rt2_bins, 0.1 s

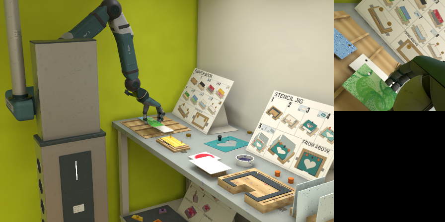R 79 -476 64, 0 -1 -100, 0 -100 1, 55, tips 15 10 125, 21 80 125, 4 79 126. Base. Camera -1695 455 683, 84 -48 -27, -50 -87 0

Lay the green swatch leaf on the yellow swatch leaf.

0 128 128 128 128 128 128 150 128 128 128 128 128 128 128 128 128 109 128 128
